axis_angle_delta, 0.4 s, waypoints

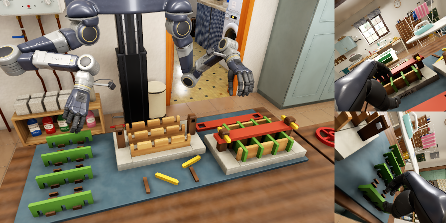R 391 -290 91, 1 -47 -88, 100 0 1, 21, tips 15 29 124, 24 65 125, 6 65 125, -10 41 66, -22 39 60. L 432 345 165, 45 -17 -88, -89 0 -45, 55, tips 15 -12 124, 21 -82 125, 4 -82 125, -12 -82 122, -28 -84 109. Base. Camera 1119 -144 596, -80 23 -55, 28 96 1

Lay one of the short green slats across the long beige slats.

right position: -0.1 0.1 -2.8; rotation: 0.02 1.00 -0.02 0.5; gripper: 2.2; thumb: 0.0 0.0 0.0; index: 0.0 0.0 0.0; middle: 0.0 0.0 -0.1; ring: 0.0 0.0 0.0; little: 0.1 0.0 0.0
left position: 0.0 0.0 0.0; gripper: 5.5; thumb: 0.0 0.0 0.0; index: 0.0 0.0 0.0; middle: 0.0 0.0 0.0; ring: 0.0 0.0 0.0; little: 0.0 0.0 0.0
base: 0.0 0.0 0.0
